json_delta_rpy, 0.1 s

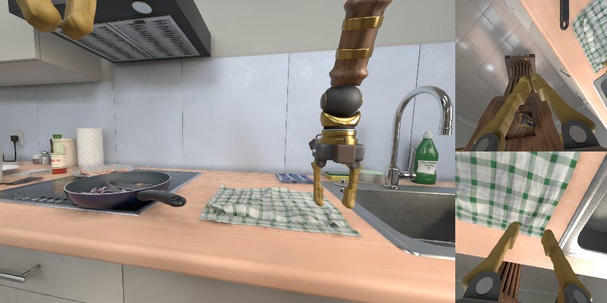R 292 -492 962, 1 -1 -100, -79 -61 0, 42. L 363 -63 1193, 9 -10 -99, 21 -97 12, 3. Camera 157 -61 1098, 74 -66 -9, -67 -75 1

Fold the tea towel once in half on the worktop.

{"left": {"grip": 0.07}}
